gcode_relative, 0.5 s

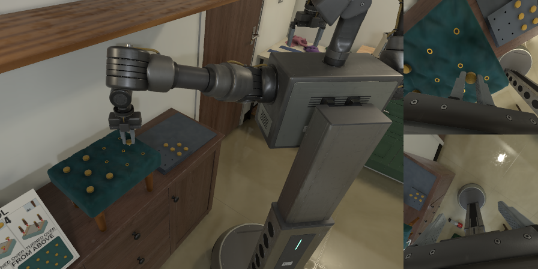R 380 -70 581, 0 0 -100, 0 -100 0, 110. L 151 659 279, 0 -1 -100, -1 -100 1, 22. Base. Camera -652 525 970, 76 -14 -64, -14 -99 6

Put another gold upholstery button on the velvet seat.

T2 G91 G1 X-43.8 Y71.3 Z-9.3 A0.0 B0.0 C0.0 S0.0
